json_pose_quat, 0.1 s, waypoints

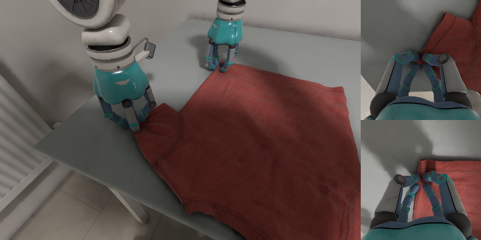R 587 -111 15, 6 -1 -100, -93 -36 -6, 13, tips 0 -11 123, 14 0 123, 0 15 123, -14 0 123. L 378 94 13, 0 -1 -100, 34 -94 1, 13, tips 0 13 123, 14 0 124, 0 -13 124, -14 0 123. Base. Head 0 48. Camera 155 0 259, 67 0 -74, 0 -100 0
{"right": {"position": [0.587, -0.111, 0.015], "rotation": [0.014, -0.825, 0.565, -0.029], "gripper": 0.013, "thumb": [0.000, -0.011, 0.123], "index": [0.014, 0.000, 0.123], "middle": [0.000, 0.015, 0.123], "ring": [-0.014, 0.000, 0.123]}, "left": {"position": [0.378, 0.094, 0.013], "rotation": [0.003, 0.985, 0.172, -0.001], "gripper": 0.013, "thumb": [0.000, 0.013, 0.123], "index": [0.014, 0.000, 0.124], "middle": [0.000, -0.013, 0.124], "ring": [-0.014, 0.000, 0.123]}, "base": [0.000, 0.000, 0.000], "head": [0.000, 0.836]}

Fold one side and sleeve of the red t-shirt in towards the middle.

{"right": {"position": [0.587, -0.111, 0.014], "rotation": [0.012, -0.825, 0.564, -0.026], "gripper": 0.007, "thumb": [0.000, -0.008, 0.123], "index": [0.010, 0.000, 0.123], "middle": [0.000, 0.012, 0.123], "ring": [-0.011, 0.000, 0.123]}, "left": {"position": [0.376, 0.094, 0.011], "rotation": [0.002, 0.985, 0.171, 0.001], "gripper": 0.008, "thumb": [0.000, 0.012, 0.123], "index": [0.010, 0.000, 0.123], "middle": [0.000, -0.009, 0.123], "ring": [-0.011, 0.000, 0.124]}, "base": [0.000, 0.000, 0.001], "head": [0.000, 0.835]}
